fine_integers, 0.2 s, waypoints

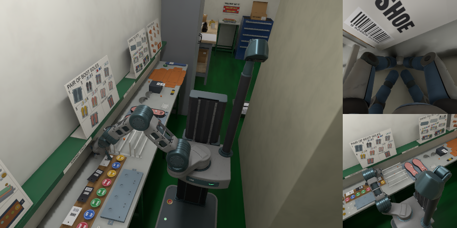R 87 -635 876, -34 -53 -78, 30 -84 45, 18, tips 0 -22 157, 21 0 157, 0 15 155, -17 0 155. Base. Camera 967 -11 1855, -81 -15 -56, -21 98 5
8687,-63517,87563,25372,2748,-5680,1789,0,-2169,15672,2139,0,15685,0,1519,15505,-1675,0,15515,0,0,0

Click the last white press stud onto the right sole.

8767,-63412,87748,25377,2747,-5680,1466,0,-1917,15590,1680,0,15492,0,1456,15506,-1570,0,15512,12,-3,1
